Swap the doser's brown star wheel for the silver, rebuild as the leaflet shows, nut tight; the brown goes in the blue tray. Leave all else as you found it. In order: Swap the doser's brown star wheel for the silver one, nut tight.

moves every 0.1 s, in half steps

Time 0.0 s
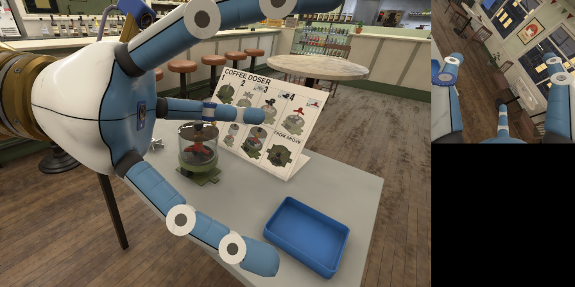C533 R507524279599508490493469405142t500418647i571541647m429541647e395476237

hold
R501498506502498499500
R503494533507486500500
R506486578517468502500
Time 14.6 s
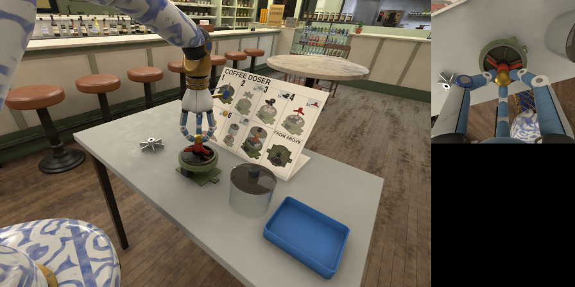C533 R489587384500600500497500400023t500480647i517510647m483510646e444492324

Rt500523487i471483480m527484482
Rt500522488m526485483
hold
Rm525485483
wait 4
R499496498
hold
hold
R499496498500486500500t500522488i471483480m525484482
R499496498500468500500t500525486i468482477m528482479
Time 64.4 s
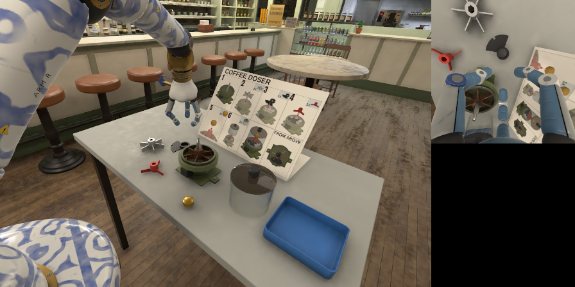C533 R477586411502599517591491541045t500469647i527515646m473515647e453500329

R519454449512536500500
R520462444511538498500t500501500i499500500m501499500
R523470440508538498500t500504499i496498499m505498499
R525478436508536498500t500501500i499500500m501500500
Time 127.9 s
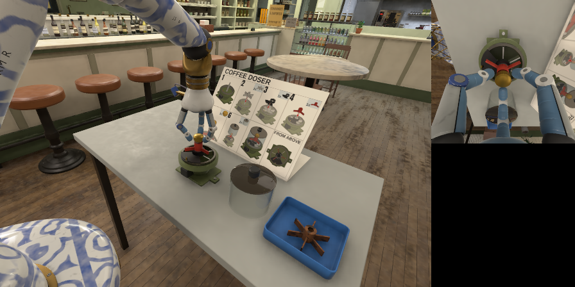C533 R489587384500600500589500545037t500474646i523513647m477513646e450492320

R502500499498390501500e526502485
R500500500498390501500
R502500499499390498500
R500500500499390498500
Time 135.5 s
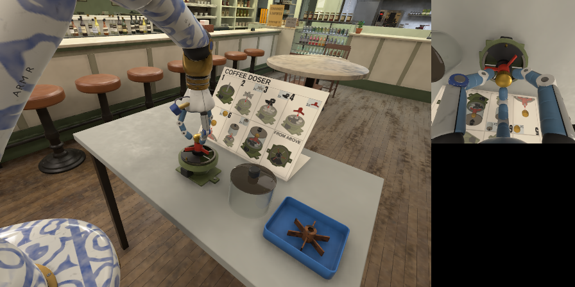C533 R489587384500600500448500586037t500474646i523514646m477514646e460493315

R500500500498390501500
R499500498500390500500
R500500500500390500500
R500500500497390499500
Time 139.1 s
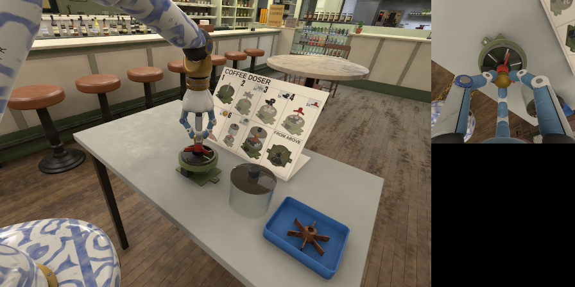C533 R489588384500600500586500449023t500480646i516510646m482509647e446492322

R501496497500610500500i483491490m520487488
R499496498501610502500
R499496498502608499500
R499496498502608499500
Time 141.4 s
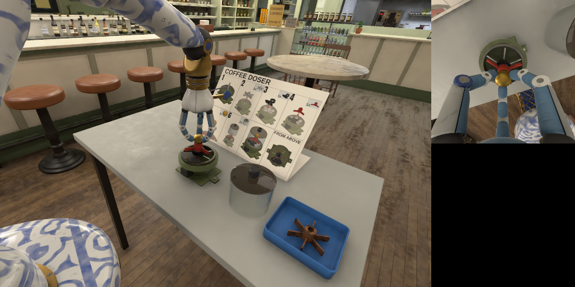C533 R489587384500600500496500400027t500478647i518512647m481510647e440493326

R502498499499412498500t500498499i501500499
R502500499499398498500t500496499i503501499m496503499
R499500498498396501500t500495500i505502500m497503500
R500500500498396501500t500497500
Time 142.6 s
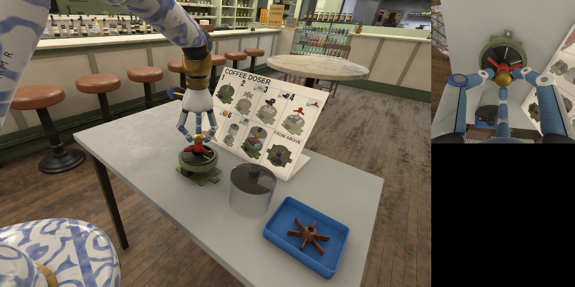C533 R489587384500600500580500560037t500473646i523513646m477513647e451492319

R500500500498396501500
R500500500498398501500
R501500497499398498500
R502500499499396498500
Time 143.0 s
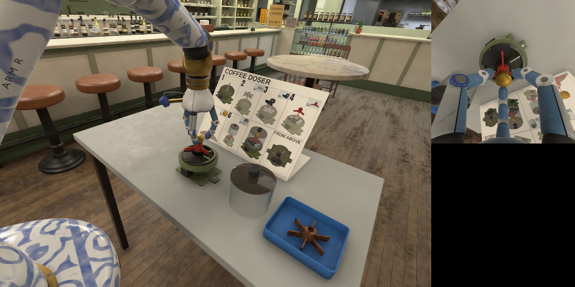C533 R489587384500600500516500599037t500473647i523513646m477513647e455492317

R500498500498396501500t500502500i499499501m501499500
R500500500498400501500
R500500500500412500500t500503500i498499500m503498500
R500500500500446500500t500506500i494497500m505497500
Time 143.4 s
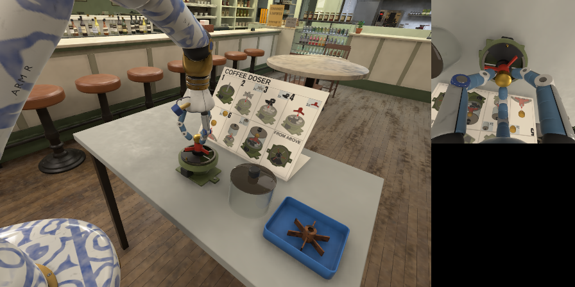C533 R489587384500600500446500584034t500475647i522513647m478512647e459493314

R500500500500484500500t500506500m505497500
R500500500500512500500t500506500i495497500m505497500
R499498498500522500500t500502499i497499499m502499499
R500500500500516500500t500513494i483491491m516490491
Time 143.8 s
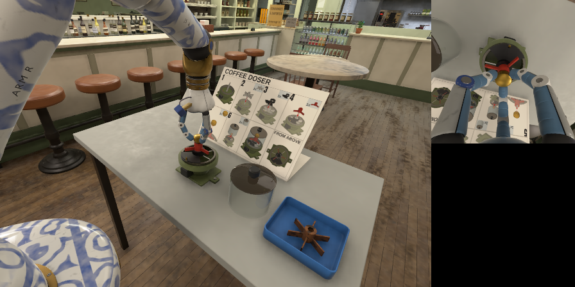C533 R489587384500600500446500584026t500480648i519511648m481511648e459493314

R498500501500508500500t500524486i470483479m529482479
Rt500531480i463479469m537478469
Rt500530481i464480471
Rm535479471
hold
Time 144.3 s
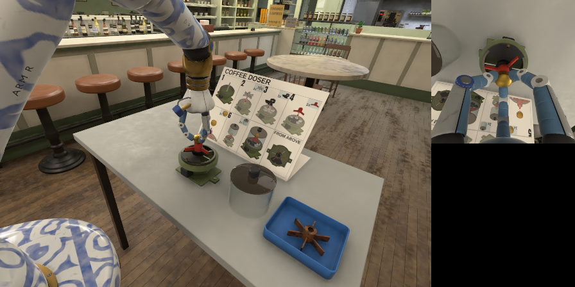C533 R489587384500600500449500586022t500482646i517509646m483510646e459493315

R500496500500518500500m535478471
R500496500500552500500
R500496500500576500500
R500496500502584499500
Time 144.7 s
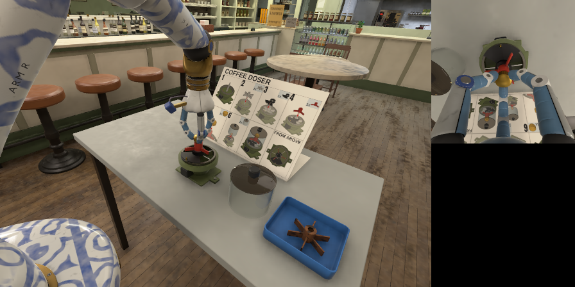C533 R489587384500600500487500599022t500482646i517509646m484510646e457493316

R500496500502586499500
R500496500502586499500
R500496500502586499500i463482471
R500496500502586499500
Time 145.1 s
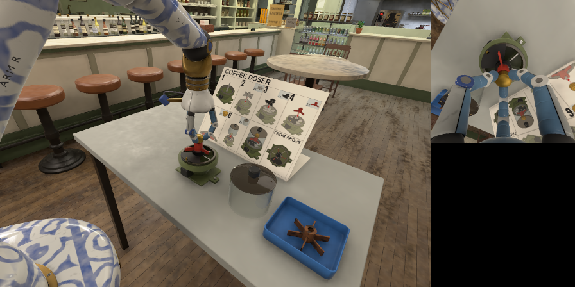C533 R489587384500600500549500587021t500482646i517509646m484510646e454492318

R500496500501578502500
R500496500501562502500
R500496500502552499500
R500496500502550499500
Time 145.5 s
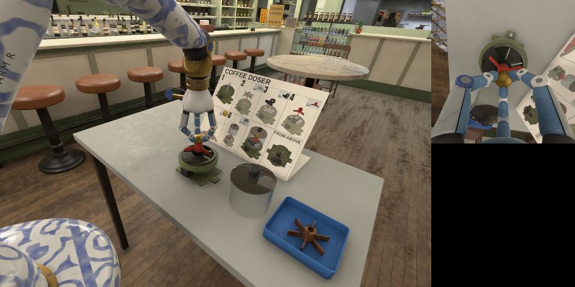C533 R489587384500600500583500556021t500482646i517510646m483510646e451492319

R500496500500550500500
R502496499500550500500
R502496499502548499500
R502494499502548499500m534477471
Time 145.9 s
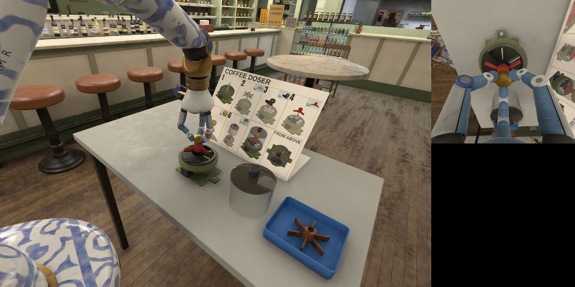C533 R489587384500600500597500523021t500482646i517509646m484511646e450492320

R502494499500550500500
R502494499500550500500
R500494500502542499500
R500500500500488500500i462484471m532475471
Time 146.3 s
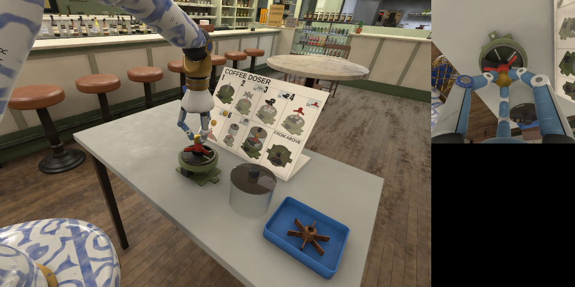C533 R489588384500600500600500494021t500482646i518508646m485512646e448492321

hold
hold
hold
hold
R501498497500514500500
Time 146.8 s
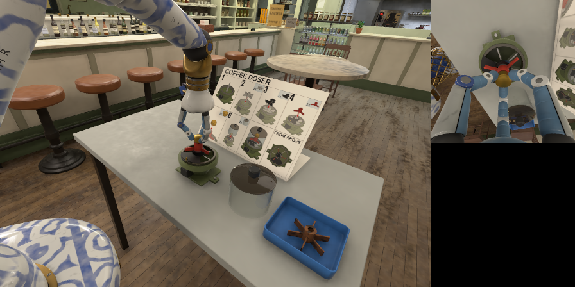C533 R489588384500600500600500505021t500482646i517510646m483510646e449492321

R501498497500528500500
R499498498500534500500
R500498500500536500500
R502498499500536500500i461485471m531474471
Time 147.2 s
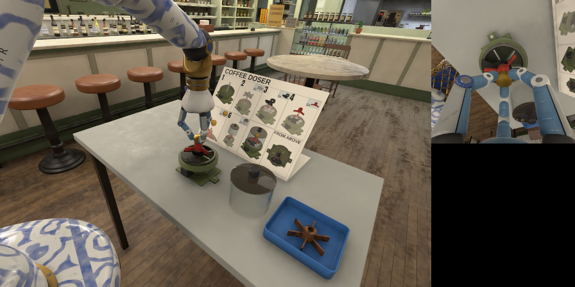C533 R489588384499600500599501486021t500482646i518508646m485511646e447492322

R502498499500532500500
R500498500500520500500
Ri460487471m530473472
hold
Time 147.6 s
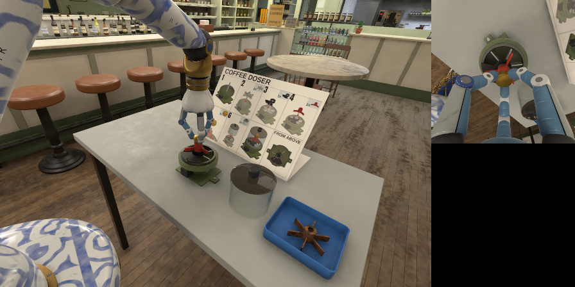C533 R489588384499600500595501469021t500482646i519507646m485512646e447492322

hold
Ri459488471m529471471
R502498499
R502500499500504500500
R503500501
Rt501529482i459489471m529470471
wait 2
Rt500516492i476492487m518484487
Rt500501500i499500500m501500500
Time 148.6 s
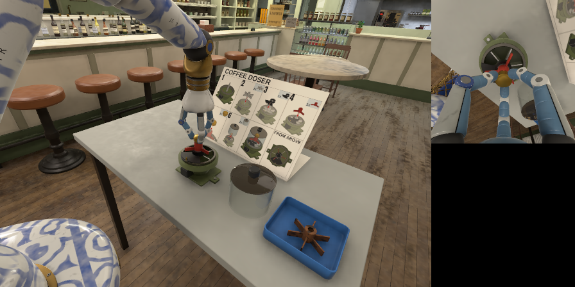C533 R489588384499600500595501469022t500481646i519507646m485512646e447493322

Rt500499500i500501500m499500500
Rt500499500i501501500m499500500
Rt500499499i501502500m498500500
Rt500499499i502502500m498500500
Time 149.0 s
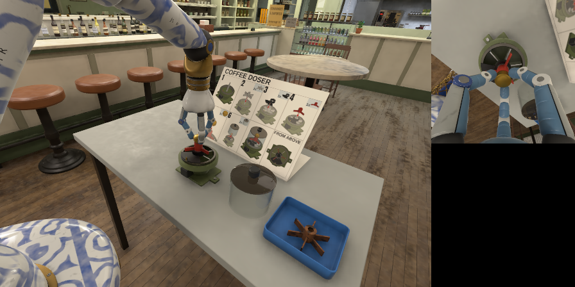C533 R489588384499600500595501468028t500478646i521508647m483513646e447493323

Rt500494500i504505500m493502500
Rt500493500m494501500
Rt500495500i502504500m495501500
hold
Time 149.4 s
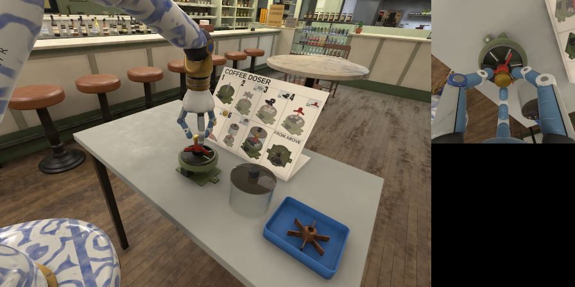C533 R489588384499600500595501467039t500471646i524513647m477515646e447493323

Rm499500500
R499498498t500501500
R499486498
R500464500502500499500
R512452488501504497500t500499500i501501500m498500500
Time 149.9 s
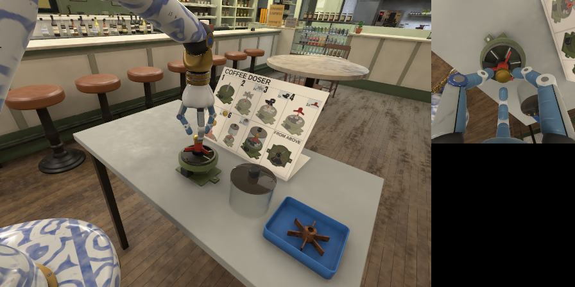C533 R489583384500600500594500467039t500472646i524514647m476514646e446492321

R532452472499512498500
R553464452500518500500t500498500i502501500m498501500
R572478437501522502500
R582488426500522500500t500498500i502501500m498501500
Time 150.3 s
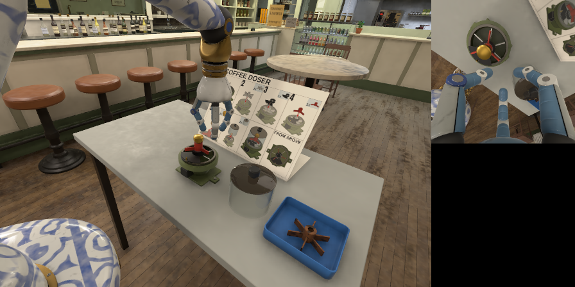C533 R502576373500600501589500455043t500470646i526515647m474515646e448489316

R585494424500524500500i501501500
R584500425500524500500
R584504425498524501500
R575512435497520499500
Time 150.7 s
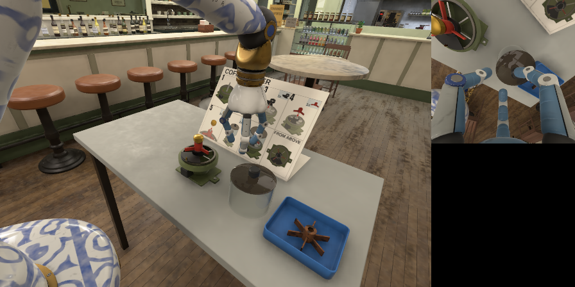C533 R520576358499600500580501440045t500469646i527515647m473516646e455490313

R558520449499518498500
R536520467499512498500
hold
hold
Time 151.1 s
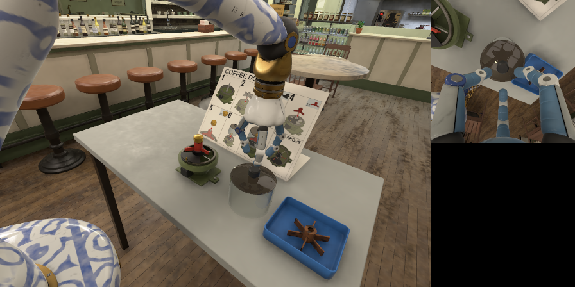C533 R527580352500600500575500434046t500469646i527515647m473516646e460492312

hold
R500500500
hold
R500502500
hold
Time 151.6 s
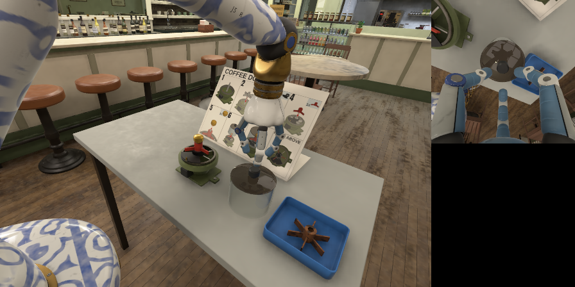C533 R527580352500600500575500434046t500469646i527515647m473516646e460492312

hold
hold
R499516498t500501500i497498499m502499499
R499532498t500505499i492496498m507496498
R500544500503500501500t500501500i498499500m502499500
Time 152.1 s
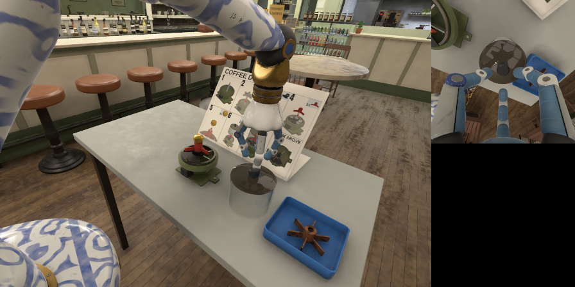C533 R526583352500600500575500434041t500471646i524514646m475514646e460493313

R500548500t500507498i492495497m508495497
R499544498t500499501i503502501m498501501
R498534501
R498518501i505503502
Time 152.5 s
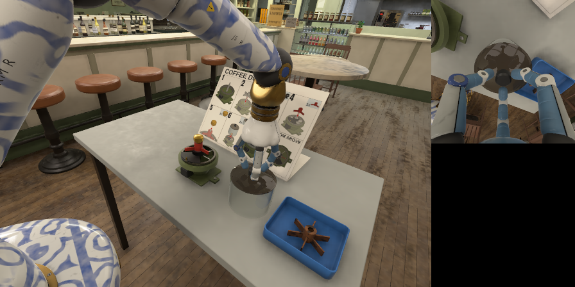C533 R526593352499600501575501434037t500472646i523513646m477513646e463495315

R500506500
hold
Rt500503500i498499500m502499500
Rt500505500i496497500m504498500
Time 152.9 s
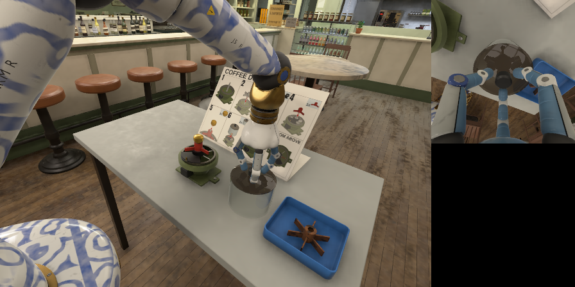C533 R526593352500600501575501434038t500473647i524514647m476514646e463495315

Rt500505500i496497500
Rt500505500i496497500m504498500
Rt500505500i496498500m504498500
Rt500505500i495498500
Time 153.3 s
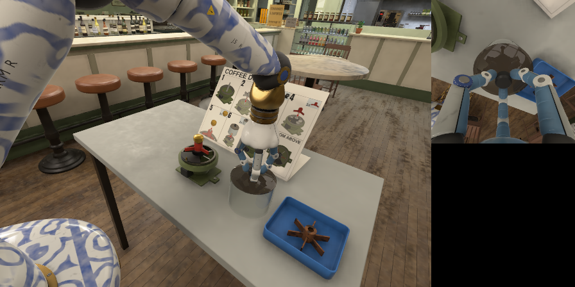C533 R526593352500600501575501434028t500479647i520511647m481511646e463495315

Rt500501500i499500500m504498501
Rm504498500
Rt500505498i494496497m504498498
Rt500513494i484491492m512493493
Rt500517493i480489490m516491491
Rt500515493
Ri482489491
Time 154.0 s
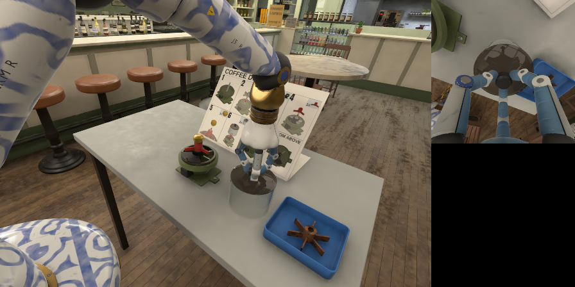C533 R526593352500600501575501434024t500481647i518511647m483510646e463495315

hold
Rt500514494m516491491
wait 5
R498472501
R498444501
R493418504t500515493i482487489m517490490
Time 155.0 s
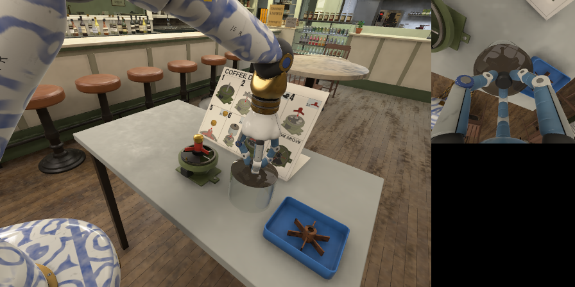C533 R526586352500600501575501434024t500481647i518511647m483510646e461494313

R486404508
R476400519500502500500t500517492i479486488m519489489
R468406528t500519491i477485486m521487487
R454418541t500520490i476485485m522487486
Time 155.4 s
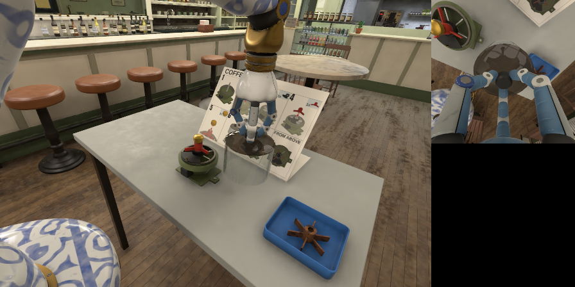C533 R520566357500600501575500434023t500481647i518511647m483510646e455489310

R445428549
R434442557t500519490
R426456564
R422470569
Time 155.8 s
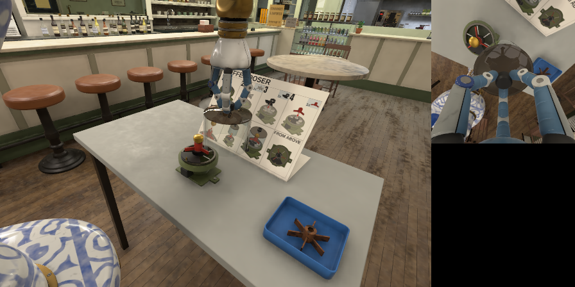C533 R506554369500600501575500434023t500481646i518511647m483510646e448487311

R420482570
R425496570
R431508561
R454526541
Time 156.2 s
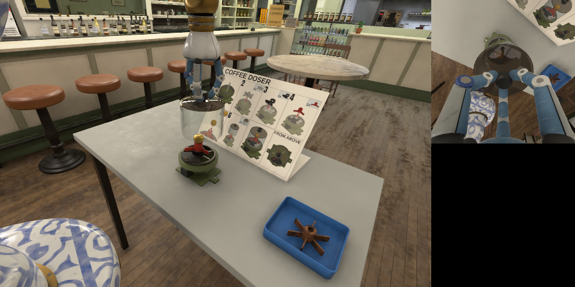C533 R490555383500600500575500434023t500481646i518511647m483510646e443487316

R478544518
R494556506
R498558501
R500556500
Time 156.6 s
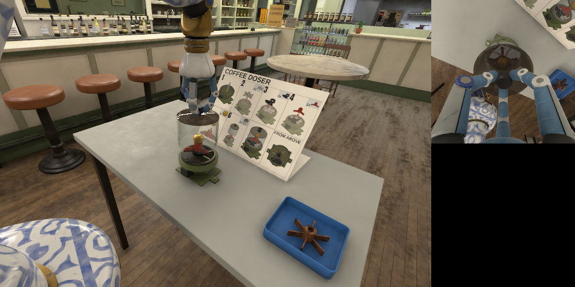C533 R488567384500600500575500434023t500481646i518511647m483510646e443488318

R502548499
R502528499
hold
hold
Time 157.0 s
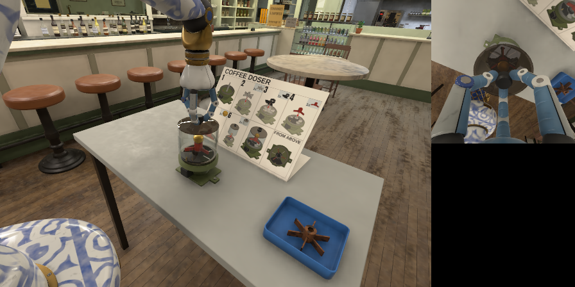C533 R489572384500600500575500434023t500481646i518511647m483510646e443489319

hold
hold
R500502500
R501504502
R501508502
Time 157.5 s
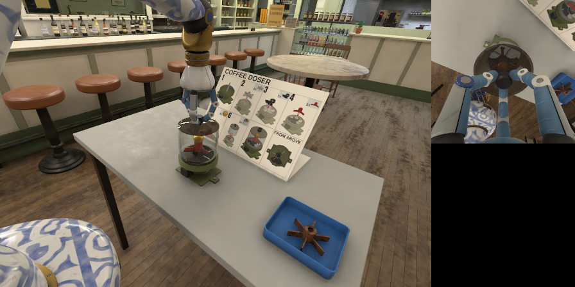C533 R489573384500600500575500434023t500481646i518511647m483510646e443489319

R500508500
R499508498
R499510498
R500510500
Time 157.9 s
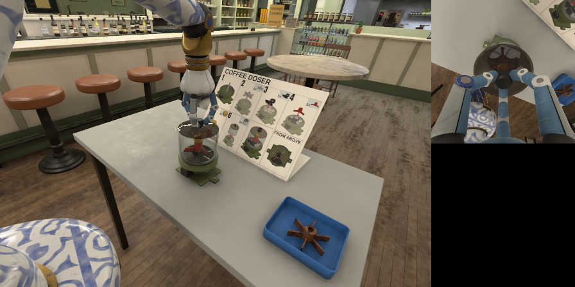C533 R489576384500600500575500434023t500481646i518511647m483510646e444490320

R500508500
R500508500
R500510500
R500510500
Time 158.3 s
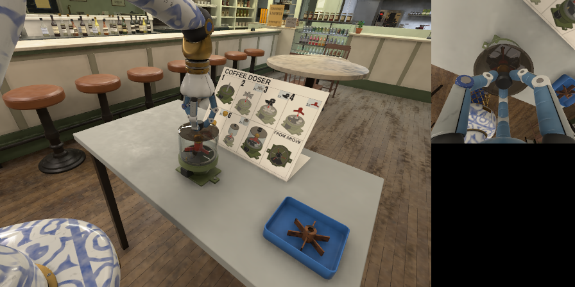C533 R489577384500600501575500434023t500481646i518511646m483510646e444490320

R500498500
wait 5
Rt500516493i480486488m519488489
Rt500507497i491494496m508495496
Rt500499500i500500501m500501500
Ri501501500m499501500
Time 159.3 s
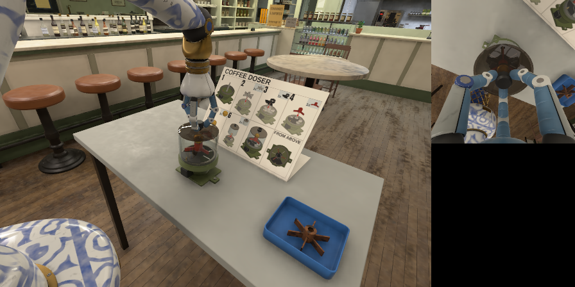C533 R489577384500600500575500434026t500480647i519512647m482511646e444490320

Rt500499500i501501500m499501500
Rt500498499i502501499m499501499
Rt500495499i504502499m497502499
Rt500493500i505503500m494503500
Ri504502500m495502501
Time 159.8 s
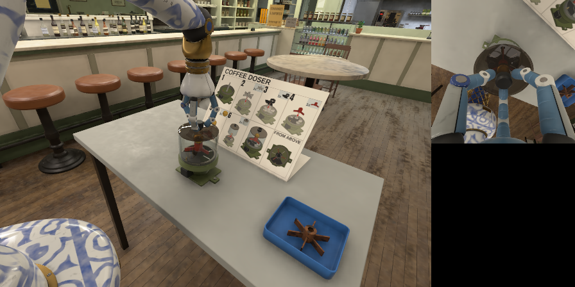C533 R489577384500600500575500434035t500475646i523514646m479513646e444490320

hold
Ri501500500
hold
R499498498
R499482498
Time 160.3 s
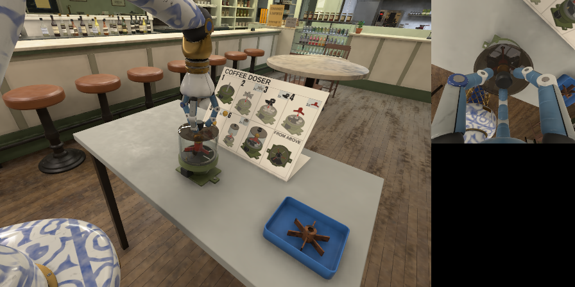C533 R489577384500600500575500434040t500472647i525515647m476514646e444490320

R500462500t500498500i501501500m498501500
R499450498508500493500t500496500i503501500m497502500
R498450497518500487500t500498500i501501500m498501500
R496450493528500484500t500494500i505503500m495503500
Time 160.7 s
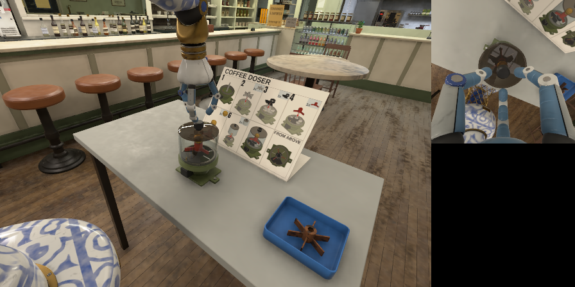C533 R489567384506599509575502434045t500469647i527516647m473515647e441486315

R495450491529500483500t500499500i502501500m498501500
R494450490530500480500t500494500i506503500m494503500
R494452490530500480500t500499500i502501500m498501500
R493454488531500482500t500493500i506503500m494503500
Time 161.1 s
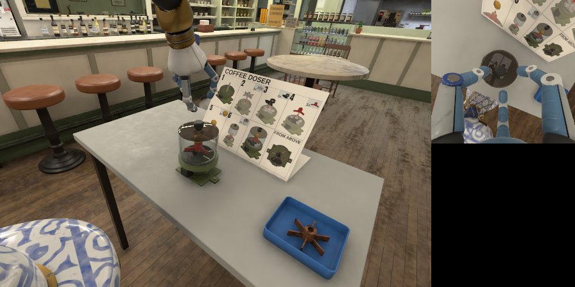C533 R488556383520593532575506435055t500464647i531518647m469518647e433478299

R492454486531500482500t500499500i501501500m499501500
R491454484530500480500t500494500i505503500m495503500
R491454484530500480500t500499500i501501500m499501500
R490456483528500481500t500493500i506503500m494503500
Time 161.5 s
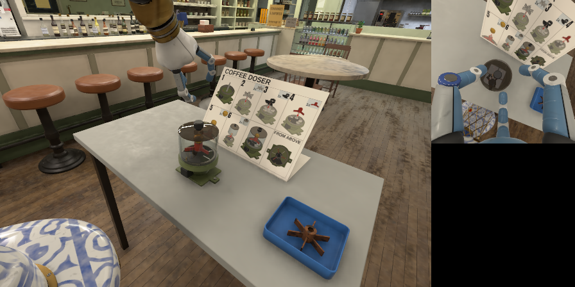C533 R486546380532580551577510437064t500459647i535520647m465520647e427475282

R490460483528500484500t500499500i502501500m499501500
R489466485524498486500t500494500i506503500m494503500
R491474489518498487500t500490500i509505500m491505500
R496484493512500493500
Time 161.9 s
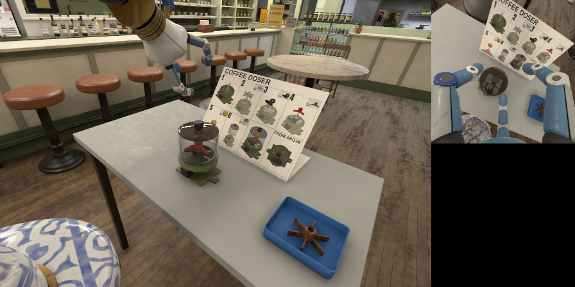C533 R485539378539567564578512439081t500450647i542524647m458524647e422475270

hold
hold
hold
hold
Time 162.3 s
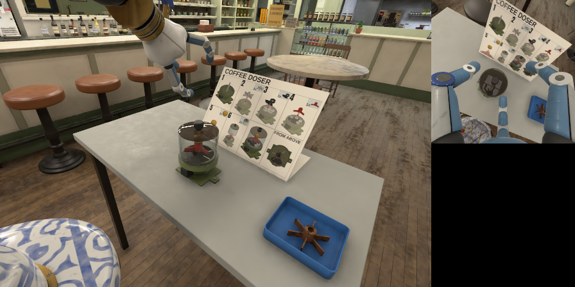C533 R485539378539566564578513439089t500447647i546526647m455526647e422475269

hold
hold
hold
hold
